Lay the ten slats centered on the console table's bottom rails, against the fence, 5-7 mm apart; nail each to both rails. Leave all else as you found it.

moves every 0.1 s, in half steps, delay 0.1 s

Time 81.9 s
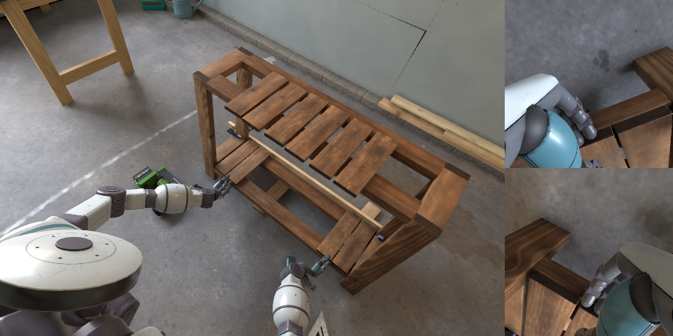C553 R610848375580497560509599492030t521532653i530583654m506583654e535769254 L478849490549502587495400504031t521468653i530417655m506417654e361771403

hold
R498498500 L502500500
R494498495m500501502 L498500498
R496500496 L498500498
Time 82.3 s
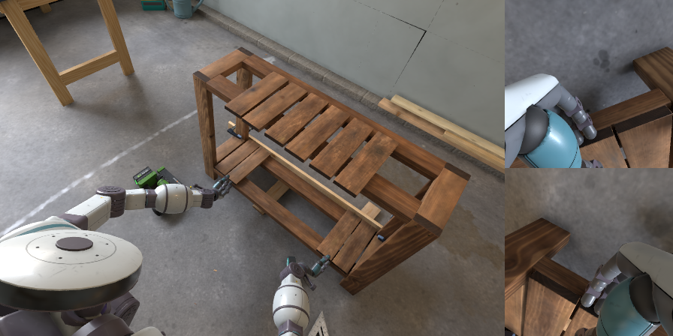C553 R610848375580498560509599492030t521532653i530583654m506583654e535769254 L478848489549501587495400504032t521468653i530417655m506414655e361771403

Rm500499500 Lm499495502
Rm500500499 Lm500498501
Lm500500501
R496494496t500498500i500502500m500502500 L498496498t500502500i500497500m500499499
R478468478t500497500i500503500m500503500 L480468478
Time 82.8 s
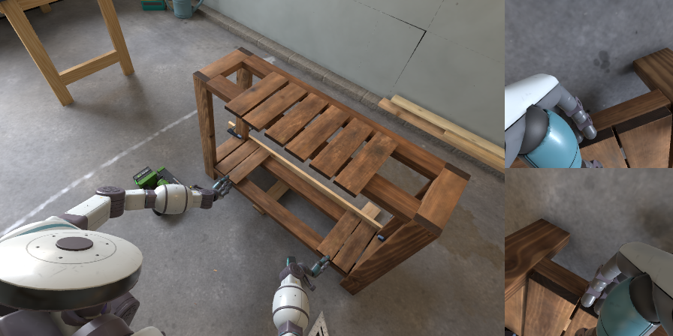C553 R609848374580497560509599492031t521532653i530583654m506584654e535769253 L477848489549501587495400504034t521468653i530417655m505409658e361771403

R458434458 L464436456t500502500m500502498
R452408459502498500500 L463408450500502500500m501504498
R457396472502496502500e535450431 L474394455502504500500m501505498
R465384488502496502500 L487384465502506500500
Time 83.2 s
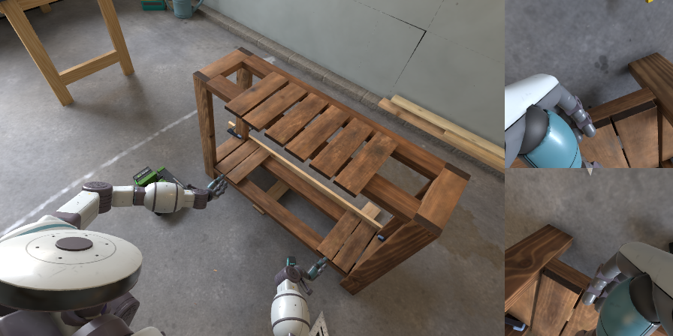C553 R602836367580498560509599492036t521530653i530586654m506586654e539765240 L472836481549501587495400504037t521470653i530414655m505411656e348767405

R470374499502494502500 L497376472502506500500
R472372503504494502500 L502370476502506500500e467444531
R473370505504494502500 L504370476502506500500e473442531
R473370505502494502500 L504372476504506500500
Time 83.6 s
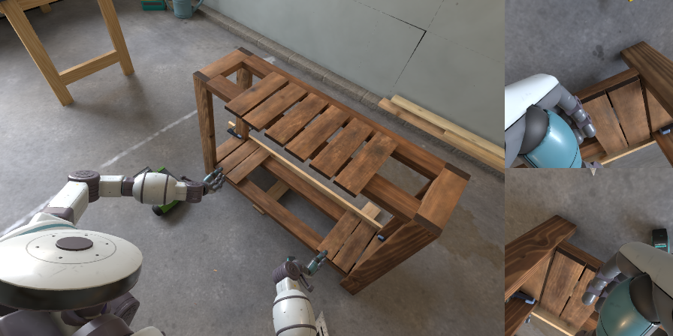C553 R594810366577499563507600494036t521529653i530586654m506586654e547753230 L470810474553501585496400504036t521470653i530414655m506414654e338755411

R473368505502494502500 L504372476504506502500
R473370505504492502500 L504370476502508502500
R473370507504492502500 L506368477502508500500
R473370507504494502500e523446492 L504370476502506500500
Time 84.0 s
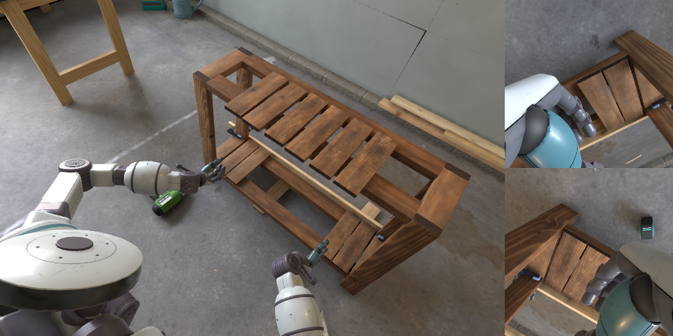C553 R587779367574500568505600496036t521529653i530586654m506586654e552742225 L471779468557500582498400502036t521470653i530414655m506414654e333744416

R473370505504494502500 L504372476502506500500
R473370505504494502500 L504370476502506500500
R473370505502494502500 L504368476502506502500
R473370507502492502500 L504370476502508502500
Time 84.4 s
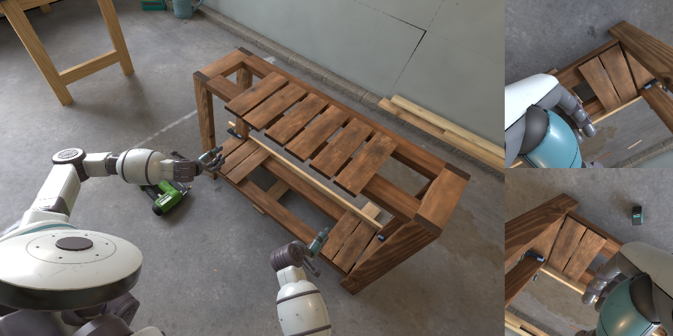C553 R582755368571500570503600498036t521529653i530586654m506586654e556731224 L472755463560500580498400501036t521470653i530414655m506414654e332734421

R475370508502492502500 L506370479502508500500e510448521
R479370510504494502500 L508372483502506500500e518448522
R487372513504496502500 L511372491502504500500
R498380518502498502500 L516382504502504500500
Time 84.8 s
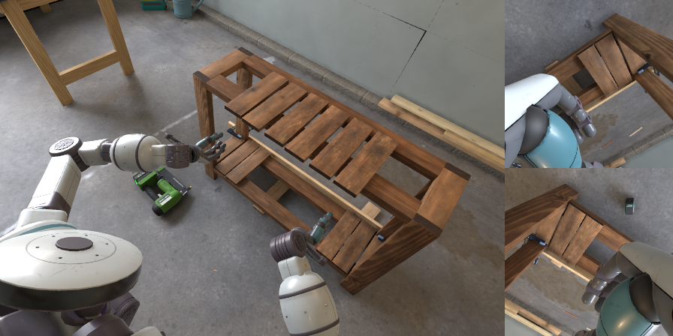C553 R575724369567500574501600500036t521529653i530586654m506586654e560722226 L473724458565500576499400500036t521470653i530414655m506414654e334723425

R510390523500498502500 L519390512
R517396526e514456544 L522396522
R522404524 L522404524
R514440518 L515440516
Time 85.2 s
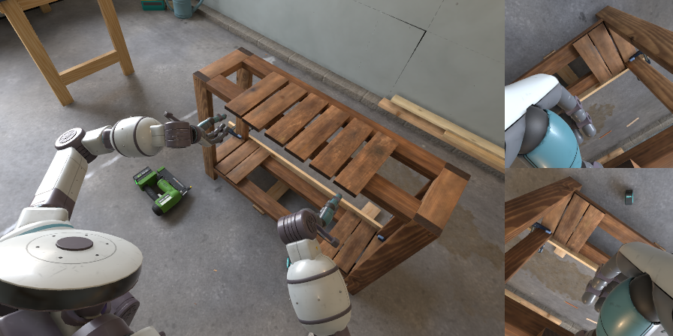C553 R578700374566501575499600500036t521529653i530586654m506586654e563713235 L478700461566500575499400500036t521470653i530414655m506414654e342715429

R505480507 L506480505
hold
hold
R521502526t500502500i500499500m500498500 L524502524500498500500t500499500i500502500m500501500
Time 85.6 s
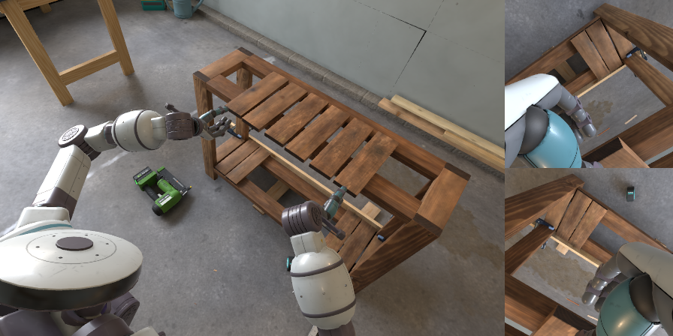C553 R579695375566501575499600500037t521529653i530586654m506586654e564710239 L479695463566499575499400500036t521470653i530414655m506414654e346712431

R543504553t500506500i500496500m500495500 L549502549t500496500i500505500m500505500
R554508566500502500500 L562506561500498502500
R548506561t500505500i500496500m500495500 L557504556500498500500t500496500i500505500m500505500
R527498535t500504500i500496500m500495500 L533498533t500496500i500505500m500505500
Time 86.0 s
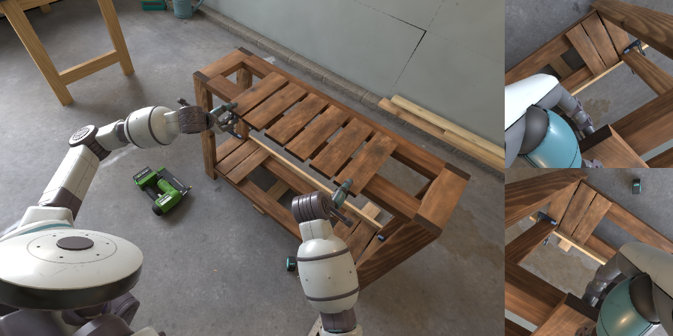C553 R586696384567501575499600499028t521534653i530583654m506582654e564711247 L487696471565500576500400500029t521467653i530418655m506418654e354712432

R509498511t500503500i500496500m500495500 L511500509i500505500m500505500
Rt500504500i500496500m500495500 Lt500497500i500505500m500505500
Rt500504500i500496500m500495500 Lt500496500i500501500m499500500
Rt500504500i500496500m500495500 Lt500496500m500499500
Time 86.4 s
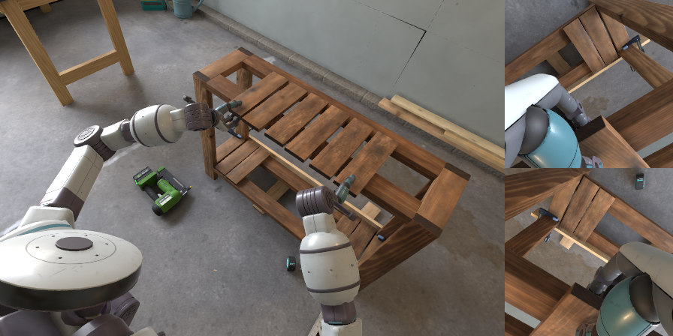C553 R590695389567500574500600500018t521538653i530578654m506576655e563711251 L491696475564500576499400500019t521463653i530424655m506423655e359713432

R500496498502500498500t500499500i500496500m500501500 L498496500502500498500t500496500i500499500
R495484493511500489500i500495500m500501499 L494484495513498491500t500496500
R489472487522500480500t501508498i500497499m500496498 L489472489522498482500t500496500
R482470480526500477500t502520494i499490496m500491497 L482470480528500477500t500495499i500506499m500503499
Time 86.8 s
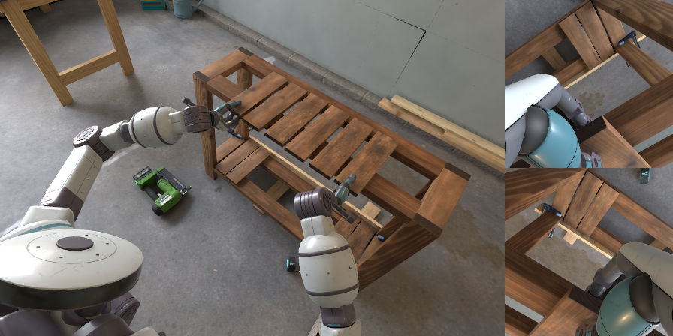C553 R590694389567496574503600503018t521537654i530575655m506576655e563711249 L491694475564495577497400496017t522459653i530421655m506421655e358713432

R477476474529500475500t503530489i499484493m501489496 L477474474529502475500t501485495i500514496m500507497
R464490462529500475500t503532488i499482493m501489496 L466492460529500475500t503474490i499521493m500511496
R455508449529500475500 L455508447529500475500t503470488i499522492m500511496
R444526436527498475500 L444526436528500477500m500511496e418536476
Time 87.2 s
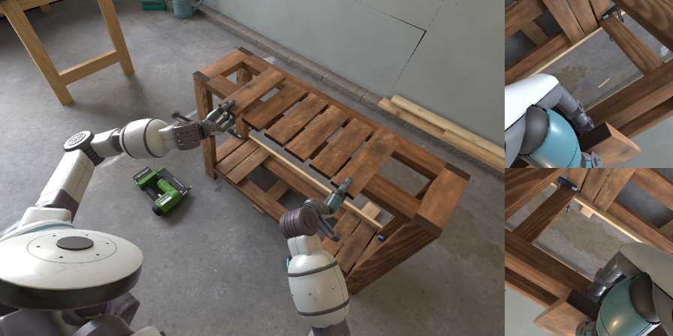C553 R583689381563467570522594525014t522539653i530574654m506574654e562717239 L485689468560466572478406474015t521458653i530423655m506422654e348718430

R439538431526498477500 L439538431526500479500
R437548431524500478500 L439548430524500478500
R440558436524500478500e473538427 L442558434524500480500
R448570442522500482500e470542435 L450570441522502482500
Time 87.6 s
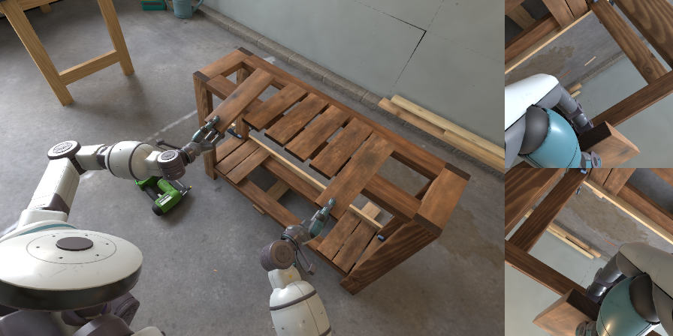C553 R570697366556446562536584541014t522540653i530574654m506574654e558726222 L471697452554445564464417458015t521458653i529423655m505422654e331726423

R451576447518500484500e467546444 L455578445520502484500
R454582453516500485500e466548454 L459584450518500486500
R456584455516500485500e468544457 L459586450516500485500
R456586455516500485500e468544463 L461586452514500485500
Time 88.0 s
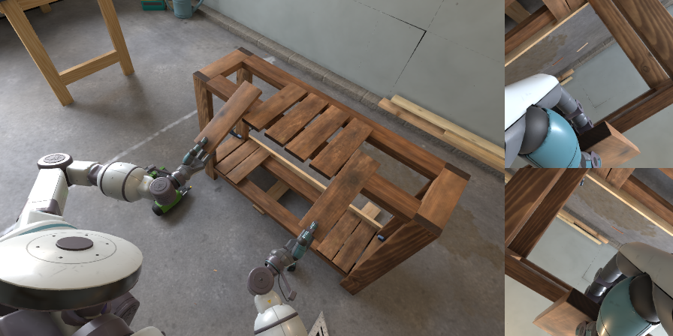C553 R560711356550434556543575550014t522540653i530574654m506574654e551734209 L463712442549433556457425449015t521458653i529423655m505422654e319735415

R456586455515500487500e467542467 L462584454513500487500
R458588460511500491500e469540473 L464586454513500491500
R458588462509500493500e470538477 L466588454509500493500
R459588466e472536481 L470590457
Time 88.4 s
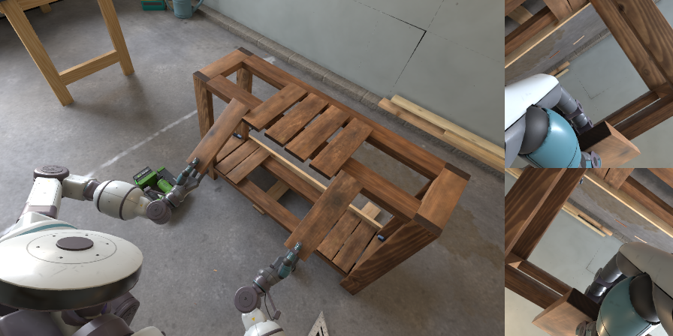C553 R550733345544426550549567556014t522540653i530574654m506574654e545742202 L453733430543425550451434443015t521458653i529423655m505422654e312744407

R465590470500500498500e473532485 L476592461
R476596481496500504500e477532492 L485594472496500504500
R484598494491500507500e482530502 L496598483491500509500
R497598508485500513500 L508598501487500513500
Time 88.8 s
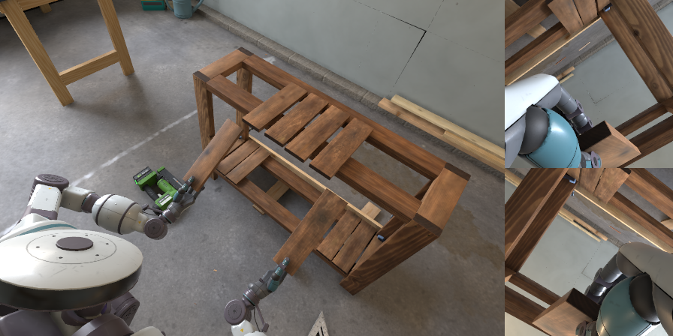C553 R543751340544426551548567556014t522540653i530574654m506574654e539749198 L449751423544425550451433444015t521457653i529423655m505422654e309751401

R506596519480500516500 L517598512480500516500
R514594525480500518500 L522594516478500518500e518518498
R515592528480500518500 L524592519480500518500e522516502
R521590530480500516500 L530590525482500516500e528520503
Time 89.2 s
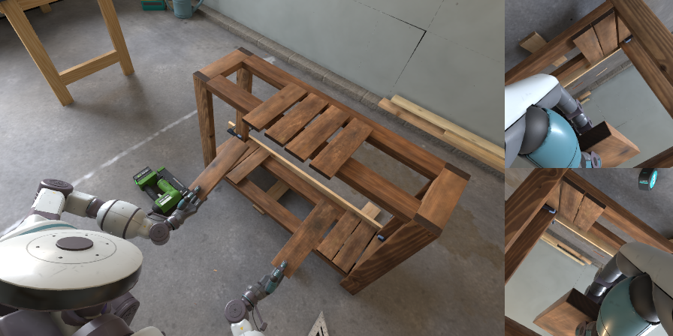C553 R545773344552439559540579546014t522540653i530574654m506574654e536755200 L452773425552439560459421454015t521458653i529423655m505422654e312756399

R526588537482500514500 L533588531482500514500e532522501
R534584544487500511500 L538582540487500511500e540524502
R539580548491500509500t501531488 L542580546491500509500
R545576551493500505500e497528550 L547576551493502505500
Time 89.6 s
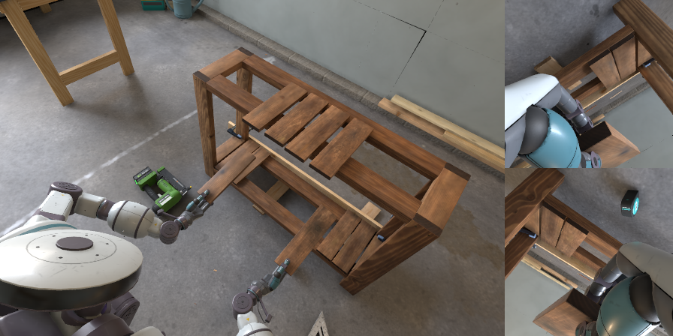C553 R552795354559454567530589535014t522540653i530574654m506574654e535760207 L461796433558453567469412465015t521458653i529423655m505422654e319761399

R547574553496500504500e497528554 L549574553496502504500
R547572555496500504500e492530558 L547574553496500504500
R547572555496500504500e490530559 L547574553496500504500
R549572555496500504500e490528561 L549572553496500504500
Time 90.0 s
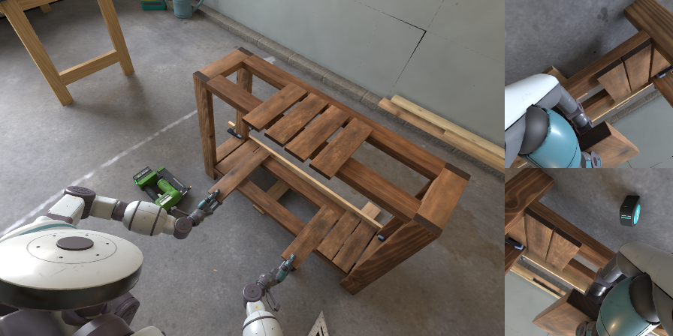C553 R562812366560458568527591531014t521540653i530574654m506574654e534767219 L471812445559457568472410468015t521458653i529423655m505422654e330768399

R549574555496500504500e488528563 L549574553496500504500
R547574555496498504500e485528567 L549574553496500504500
R547572555496498504500e485526571 L549574553498500504500
R547568553496500504500e484524575 L549570553498500504500
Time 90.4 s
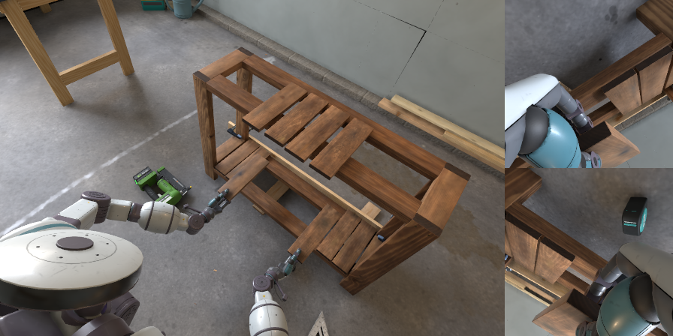C553 R571827376561462569525592529014t521540653i530574654m506574654e531773233 L480827455560461570474408471015t521458653i529423655m505422654e344774397

R545566551496500504500e482520575 L545566551496500504500
R540556546e483516569 L540556546496500504500
R534546540498500502500 L534546540496500504500
R532540537496500504500 L533542535496500504500
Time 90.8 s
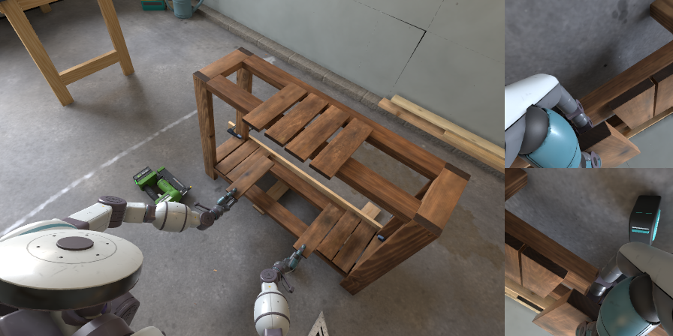C553 R581843388562465571523594527014t521540653i530574654m506574654e527778249 L491843467561464571477407473015t521458653i529423655m505422654e360779395

R531536533 L531536533
R520522520 L518522522498500502500
hold
R500496500500502500500
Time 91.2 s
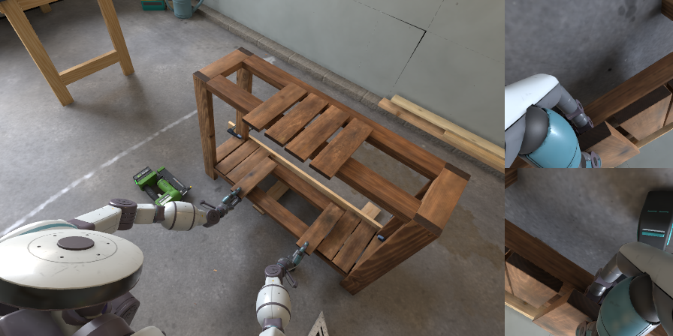C553 R587850394562467571521595525014t521540653i530574654m506574654e524780260 L496850473562467571478406475015t521458653i529423655m505422654e372780394

hold
hold
Lt502472489i500522492
R500498500502500498500 L500496500504500498500
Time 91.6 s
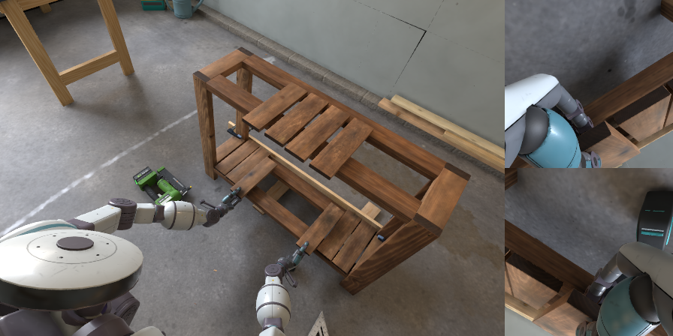C553 R587849394563468571521595524014t521540653i530574654m506574654e524780260 L496850473562468572479405476015t521458653i529423655m505422654e371780394

R500500498496498500500 L500504498502500500500
R500506496486498503500 L497518494495498506500
R501508494479498508500 L497524494495498506500
R498510498478498514500 L498520498
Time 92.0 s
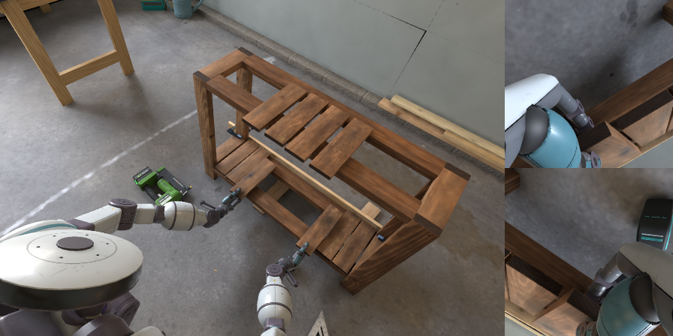C553 R587851394563473573519596519014t521540653i530574654m506574654e525778259 L496852473562470572481405477015t521458653i530423655m505422654e372780394

R500510500480498518500 L500512500
R500510502480500518500
R500508502482500514500t501529490m500488495
hold
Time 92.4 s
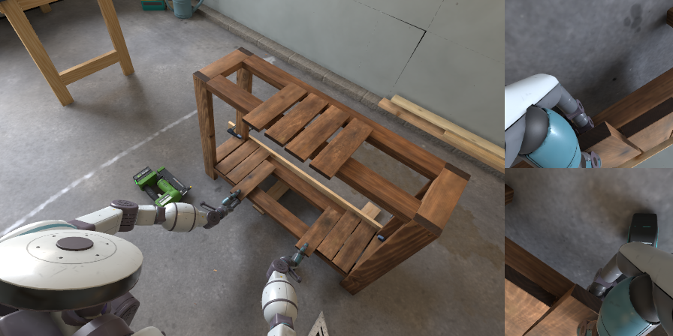C553 R586854394564494577506600502013t521542652i529576655m506575655e532772260 L496855472562472573482404478015t521458653i530423655m505422654e373781392

hold
Rt502527490i500480492m501487494
L500498500
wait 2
L500498500
L500496500
hold
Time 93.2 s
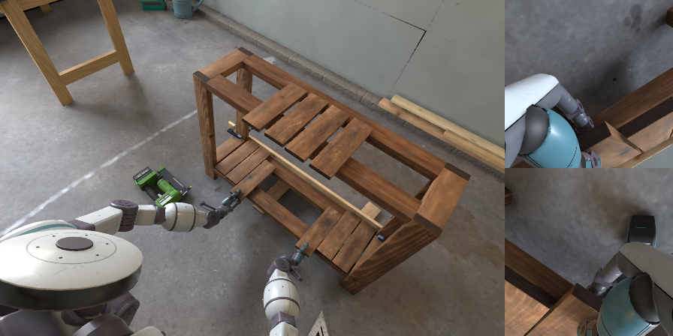C553 R587854394564497577505600500013t521542653i530575655m505575655e534769261 L496855472562472573482404478015t521458653i530423655m505422654e373781393

hold
hold
L500500500500500500500t501485495i499511496m501505498
Lt500499500i500501500m500501500
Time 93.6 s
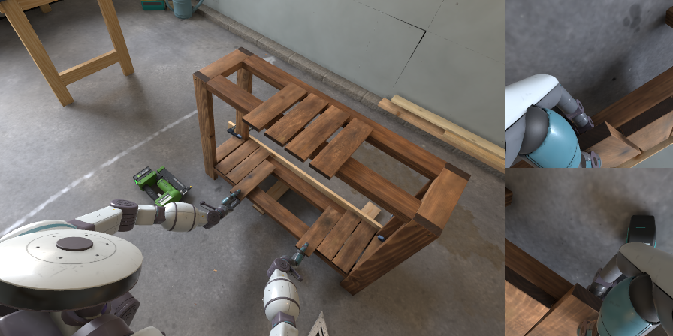C553 R587854394564497577505600500013t521542653i530575655m505575655e534769261 L495855472562472573482404478015t521458653i530423655m505422654e373781393

Lt500501500i500499500m500499500
Rm501486493
Li500499500m500499500
Lt500500499m500499500
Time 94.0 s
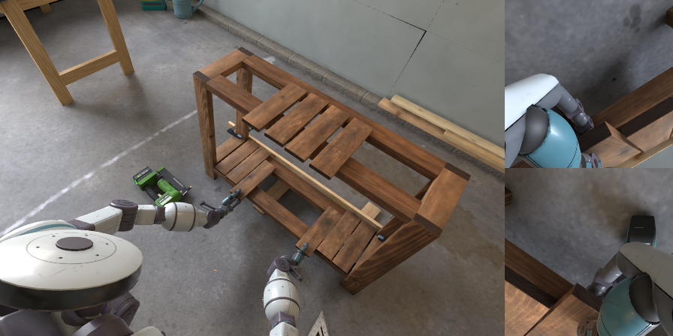C553 R587854394564497577505600500013t521542653i530575655m505575655e534769261 L495855472562472573482404478019t521460653i530420655m505420655e373781393

Lt500505500i500496500m500495500
Lt500509500i500495499m500493499
Lt500507500m500493499
Lt500503500i500499499m500499500
Li500501500m500502500
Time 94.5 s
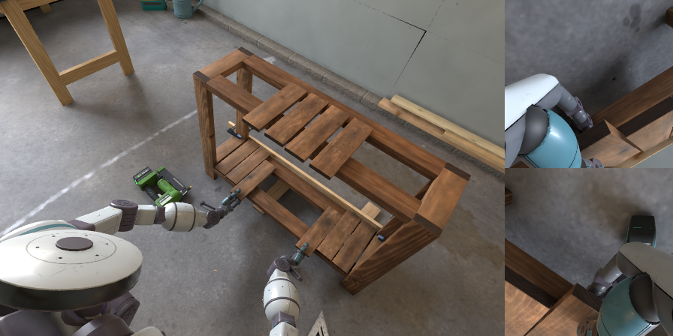C553 R587854394564497577505600500013t521542653i530575655m505575655e534769261 L495855472562472573482404478032t521467653i530416655m505414654e373781393

Lm500504500
hold
hold
L491500489
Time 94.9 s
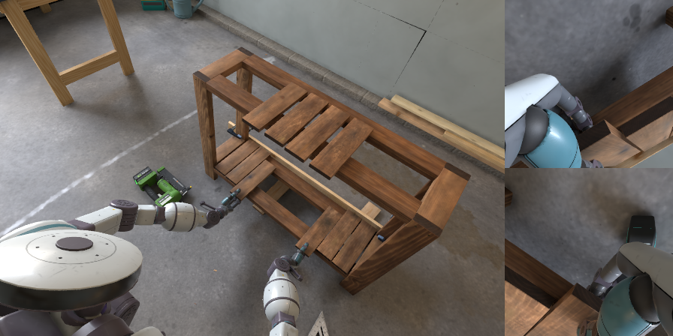C553 R587854394564497577505600500013t521542653i530575655m505575655e534769261 L495855472562472573482404478031t521467653i530417655m505416654e373781393

L471500467
L455500449
L448502442e434500497
L458494454498496504500
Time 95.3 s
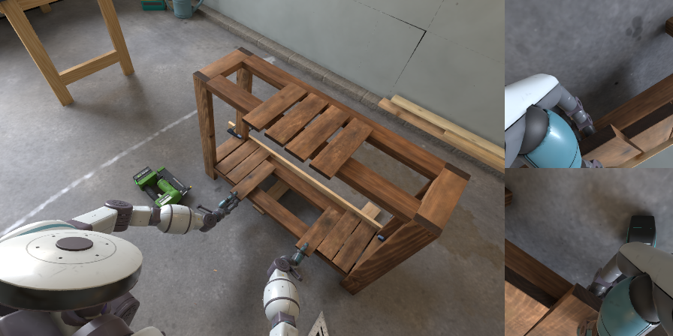C553 R587854394564497577505600500013t521542653i530575655m505574655e534769261 L490855466562472573483404478030t521467653i530417655m505417654e365782392

L474484479489488509500
L488474499485484513500
L493474505482482516500
L493474507482482516500
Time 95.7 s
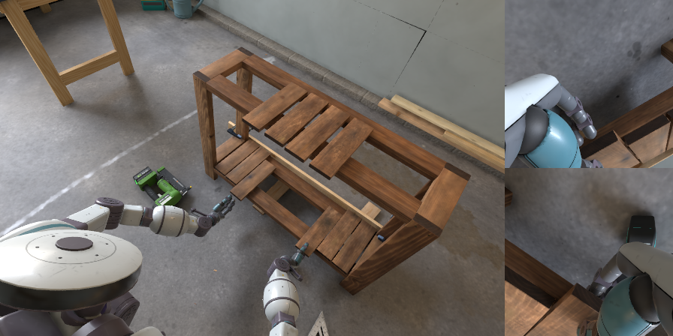C553 R587854394564497577505600500013t521542653i530575655m505574655e534769261 L483853460559479578488402483030t521467653i530417655m505417654e357779394

L493474505482482516500
L495480506487486513500
L500490504
hold
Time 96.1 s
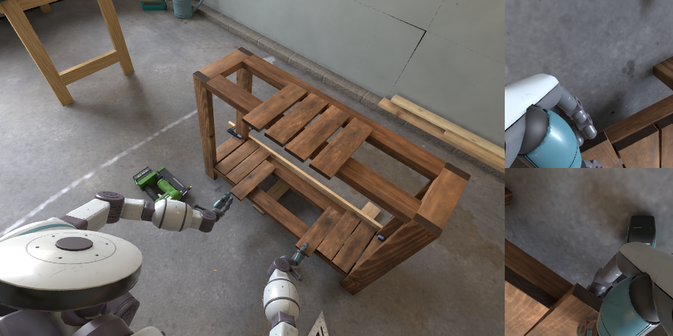C553 R587854394564497577505600500013t521542653i530575655m505574655e534769261 L481848461550498587502400496030t521467653i530417655m505417654e358775399

L502500500500498500500
hold
hold
L511504513
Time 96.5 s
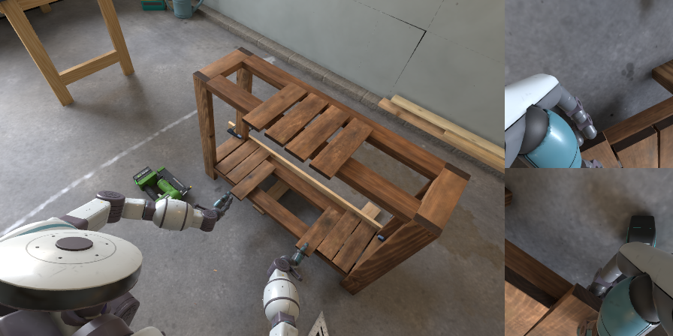C553 R586854394564497577505600500013t521542653i530575655m505574655e534769261 L481848462548498587503400496030t521467653i530417655m505417654e359775399

L522506524
L527504529
Rt502526490m501485492 L523502526
L523500526
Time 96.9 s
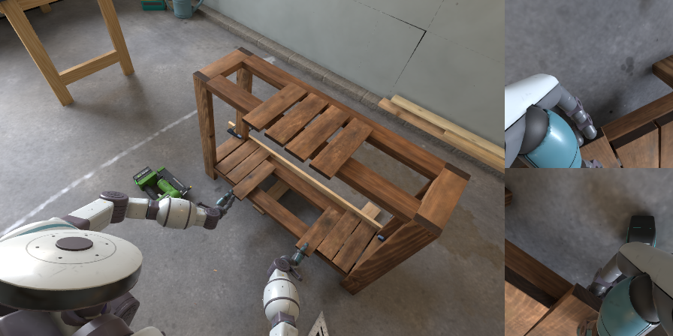C553 R587854394564497577505600500013t521542653i530575655m505574655e534769261 L485848466548498587503400496030t521467653i530417655m505417654e364775399

L523500526m500499501
L523500526498500500500
L522502524m501499501
L515500514
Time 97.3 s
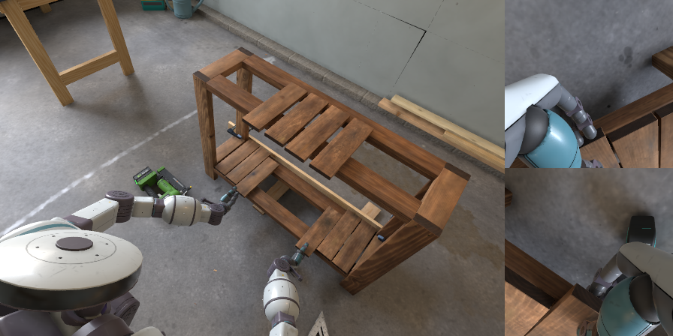C553 R586855394564497577505600500013t521541653i530574654m505574654e534769261 L490848471548498588503400497030t521467653i530417655m505417654e370774400

L504500504
hold
hold
Lm499500500
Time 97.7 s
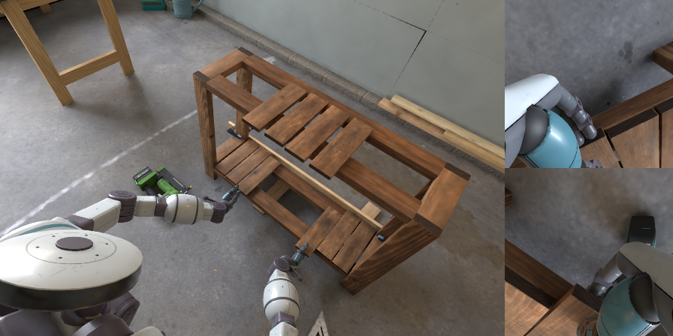C553 R586855394564497577505600500013t521541653i530574654m505574654e534769261 L491848473548499587503400497031t521467653i530417655m506416655e372774400

hold
L500502500
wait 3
L496500498
L494500495502500502500
L490500501505500507500
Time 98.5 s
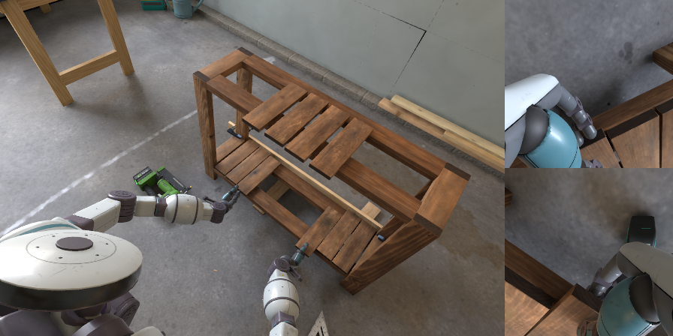C553 R586855394564497577505600500013t521541653i530574654m505574654e534769261 L491849473548499587503400497031t521467653i530417655m505416655e371774400

L489498507509500509500
L495498510507500507500
L503500508
L509502509
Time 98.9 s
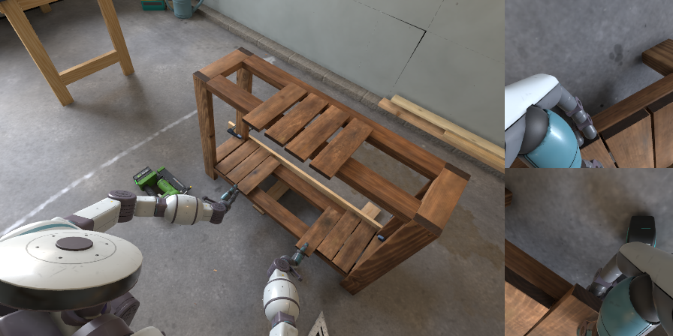C553 R586855394564497577505600500013t521541653i530574654m505574654e534769261 L489848474549497587508401492031t521467653i530417655m505416655e371774400

L513502511
L509500509
hold
hold
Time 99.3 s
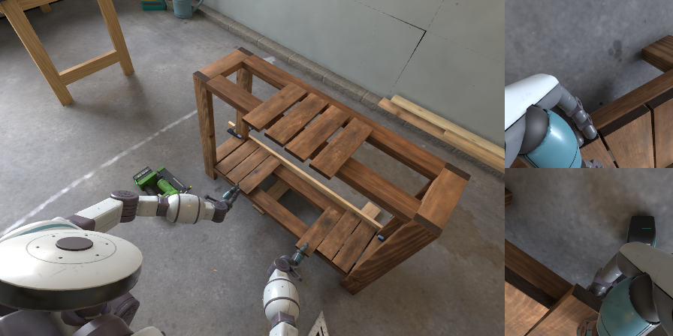C553 R586855394564497577505600500013t521541653i530574654m505574654e534769261 L491848476549497587508401492030t521467653i530417655m505417655e374774400

L506500505498500498500
L509498509
L509498509500500500500
L507500507
hold
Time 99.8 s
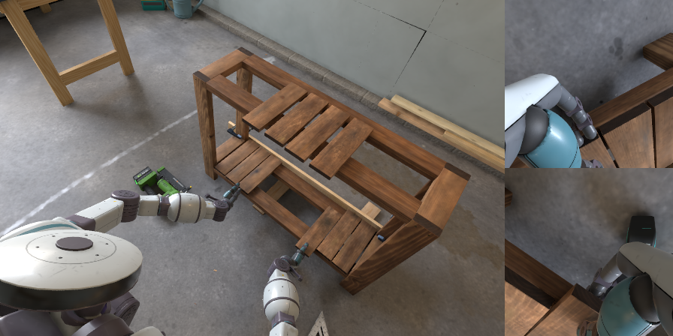C553 R586855394564497577505600500013t521541653i530574654m505574654e534769261 L492848477549497587507401493030t521467653i530417655m506417654e375774400

Lm500498501
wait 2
R500502500498500502500t501514496i500490497m501493497
Rt500501500i500499500m500499500 Lm500497502
Rt500499500i500501500m500501500
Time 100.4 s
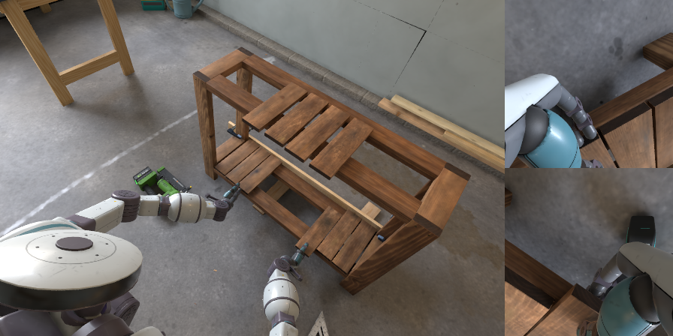C553 R586855394564498577504600500013t521541653i530574654m505574654e534769261 L493849477549498587508401493030t521467653i530417655m506418654e376774400

hold
Ri500501500m500501500 Lm500496502
Rt500500499i500502500m500502500
Rt500497500i500505500m500505500
Rt500494500i500506500m500508500
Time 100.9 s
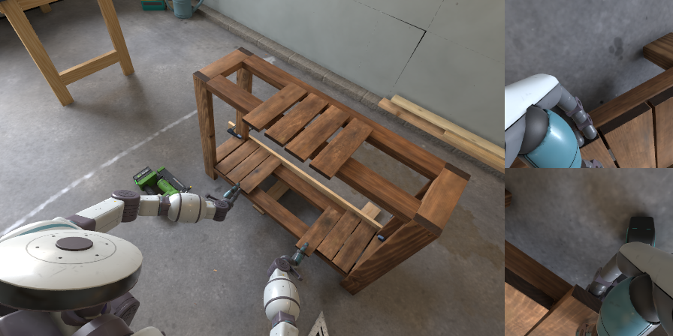C553 R586855394564498577504600499019t521537653i530577655m505576655e534769261 L493848477549498587508401493030t521467653i530417655m506418654e376774400

Rt501494500 Lm499495503
Rt501497500i500503500
hold
Rt500501500m501500500
hold
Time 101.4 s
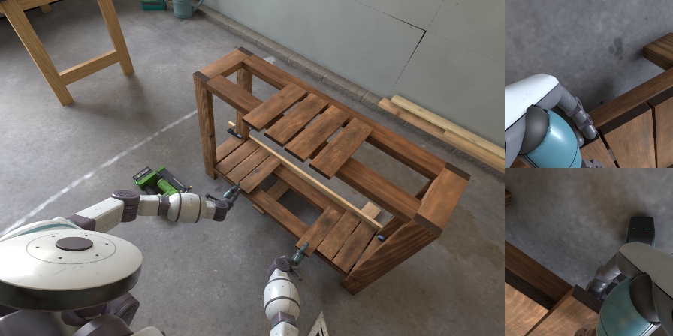C553 R586855394564498577504600499031t521532653i530583655m506583655e534769261 L493848477549498587508401493030t521467653i530417655m506418654e375774400

Lm499494503
R500498500498500504500
R500496500491500509500
R491494489487500511500 Lm499493503
R473494471487500513500
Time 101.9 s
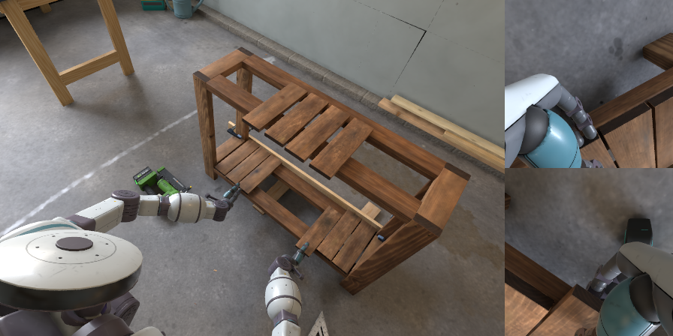C553 R586855393564502577501600496030t521533653i530583655m506583655e536767262 L492848477549498587508401493030t521467653i530417655m506418654e375774400

R459498452489500511500
R450498441 Lm500493503
R457496447500506498500
R483484468507520491500e488518477 Lm500492503
